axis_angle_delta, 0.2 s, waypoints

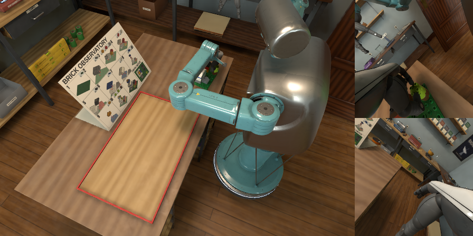R 419 -420 204, 0 0 -100, 98 -20 0, 96, tips 15 -12 123, 21 106 124, 4 106 125. L 387 -152 47, 0 -3 -100, 9 100 -3, 15, tips 17 -26 106, 17 -67 108, 6 -45 63. Base. Camera 229 743 888, 21 -51 -83, -92 -40 1

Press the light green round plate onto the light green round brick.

right position: 0.0 0.0 0.0
left position: 0.0 0.0 -0.5; rotation: 0.96 0.27 -0.08 0.3; gripper: 0.0; thumb: 0.0 -0.6 -0.2; index: 0.1 0.7 -0.2; middle: 0.0 0.0 0.0
